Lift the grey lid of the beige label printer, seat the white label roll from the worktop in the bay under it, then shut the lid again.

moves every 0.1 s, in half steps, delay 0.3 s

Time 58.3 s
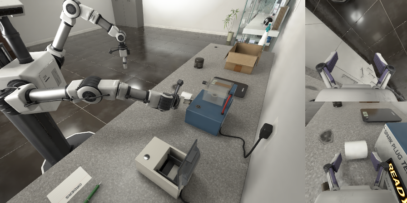C538 R542627418557545569579495438080e434583379 L441621521500600500483500599096e377521510

R493498499500500500468
R493498499
hold
hold
hold
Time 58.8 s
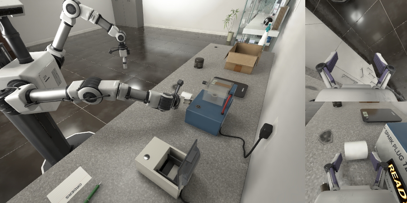C538 R542627419557545569579495438071e434584379 L441621521500600500483500599096e377521510

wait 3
R493500499
hold
hold
R487482498492494498500
R482460496485488497500
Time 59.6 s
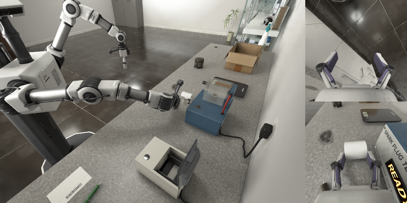C538 R542627419557545569579495438058e434584379 L441621521500600500483500599096e377521510

R472424490473480492500
R462402480463474491500
R452392458452466488500
R444402432446462489500
R443424406444462490500
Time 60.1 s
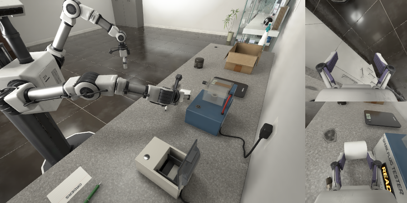C538 R539619417553551568583485447058e433577379 L441621521500600500483500599096e377521510

R446444386444464490500
R448462376445464491500
R451468370446464493500
R453474366444464494500
R458478366444464494500
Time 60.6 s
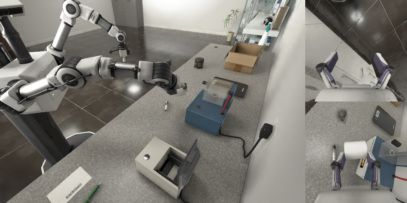C538 R528600397541574554591460486058e427559372 L441621521500600500483500599096e377521510

R461484364443464492500
R465488362443464492500
R469492362444464494500
R474494361443464495500
R477502359443466497500
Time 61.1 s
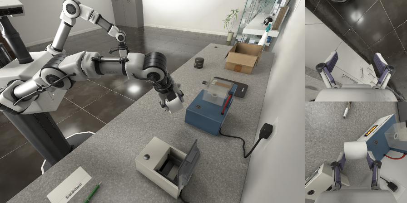C538 R519595365534590528585458532058e423553361 L441621521500600500483500599096e377521510

R480508365445466496500
R484514372448466497500
R487516386454470496500
R488514413464476497500
R490508441474484498500
